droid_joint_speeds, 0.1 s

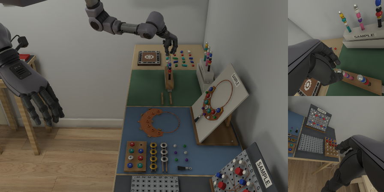R joints -17 71 133 38 -62 46, 430 -399 373, 0 0 -100, 100 0 0, 96, tips 15 -12 123, 26 105 124, 5 106 125, -16 106 122, -40 102 103. L joints -5 20 99 -15 -83 75, 406 478 184, 1 -1 -100, -33 -94 1, 21, tips 15 -29 125, 22 -65 126, 5 -65 126, -11 -40 66, -27 -37 60. Torso joints 783. Base. Camera 942 -742 777, -42 72 -55, 87 49 -1

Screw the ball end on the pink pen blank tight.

[0.03, -0.05, 0.00, 0.01, -0.04, -0.04, 0.00, 0.000, 0.000, 0.000, 0.000, 0.000, 0.000, 0.000, 0.000, 0.000, 0.000, 0.000, 0.000, 0.000, 0.000, 0.000, 0.60, -0.20, -0.66, -0.26, -0.96, 1.33, 0.79, 0.000, 0.000, 0.000, 0.000, 0.000, 0.000, 0.000, 0.000, 0.000, 0.000, 0.000, 0.000, 0.000, 0.000, 0.000, 0.000, 0.000, 0.000, 0.00]
